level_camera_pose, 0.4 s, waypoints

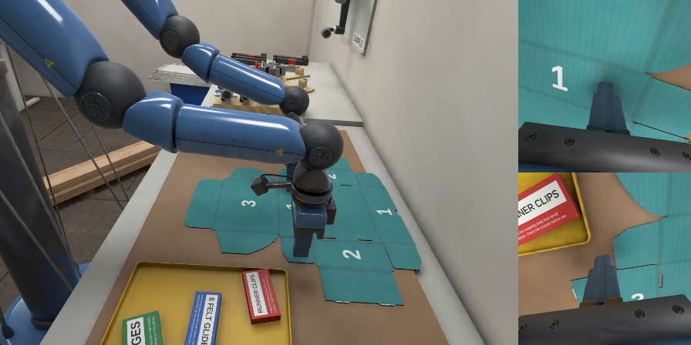R 104 449 448, 0 100 0, 3 0 100, 0. L 113 487 716, 6 97 -24, 4 24 97, 0. Base. Camera 512, 3 53 85, 100 -5 0
R526612362500600500503500600000 L528622429506597476504524597000 B500500500

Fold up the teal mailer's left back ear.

R526614362500600500503500600001 L528624429506597476504524597000
